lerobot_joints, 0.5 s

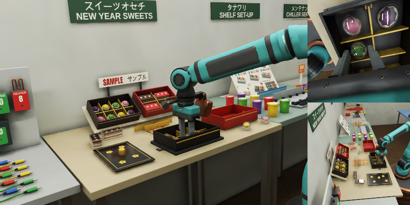R joints -44 -16 123 0 73 113, 361 293 883, 0 0 -100, 93 37 0, 42. Camera -618 602 1246, 96 -18 -22, -20 -98 -7
{"j1.pos": -44.3, "j2.pos": -16.0, "j3.pos": 122.9, "j4.pos": 0.0, "j5.pos": 72.9, "j6.pos": 112.7, "grip.pos": 38}

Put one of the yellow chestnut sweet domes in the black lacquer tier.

{"j1.pos": -38.8, "j2.pos": -15.1, "j3.pos": 117.2, "j4.pos": 0.0, "j5.pos": 77.7, "j6.pos": 113.5, "grip.pos": 38}
